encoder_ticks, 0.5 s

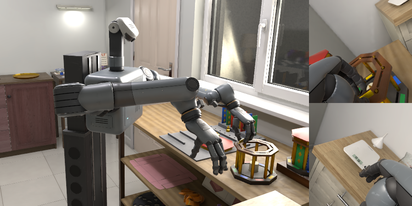R joints 46 102 -34 119 -107 78 -111, 500 -328 227, 0 0 -100, 85 -53 0, 96, tips 17 -13 122, 29 106 123, 6 107 125, -18 107 121. L joints 46 61 -47 118 52 -61 39, 597 111 149, 6 -8 -100, -89 45 -9, 14, tips 17 -33 123, 25 -63 125, 6 -63 124, -13 -42 60. Torso joints 608. Base. Camera 601 -1248 665, -28 92 -27, 96 29 2
2573,3212,1656,3401,830,2931,787,96,17,-13,122,29,106,123,6,107,125,-18,107,121,2571,2740,1515,3395,2639,1356,2494,14,17,-33,123,25,-63,125,6,-63,124,-13,-42,60,608,0,0,2048

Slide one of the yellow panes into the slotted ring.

2572,3213,1656,3401,831,2930,787,96,17,-13,122,29,106,124,6,107,125,-18,107,121,2582,2746,1525,3401,2657,1343,2493,22,17,-27,124,25,-65,125,6,-65,124,-13,-41,66,608,0,0,2048
